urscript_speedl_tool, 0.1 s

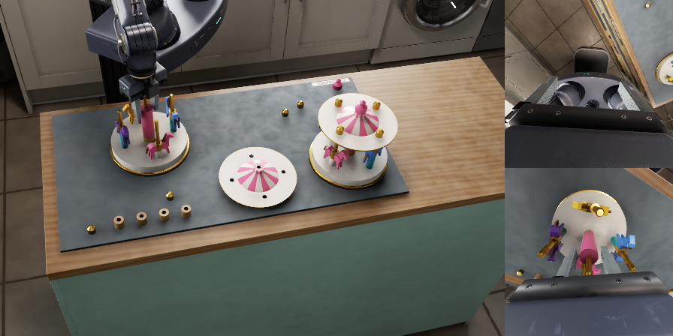R -210 1127 1132, 0 100 0, 73 0 68, 42. L 70 853 1595, 0 100 0, -43 0 -90, 110. Base. Camera 1276, 4 76 64, 100 -6 0

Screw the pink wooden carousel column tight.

speedl(in_tool([0.000, 0.006, -0.002, 0.00, 0.00, -1.92]), a=5) # right
rq_move(158) # right
speedl(in_tool([0.000, 0.000, 0.000, 0.00, 0.00, 0.00]), a=5) # left
rq_move(0) # left
set_base([0.000, 0.000, 0.00])
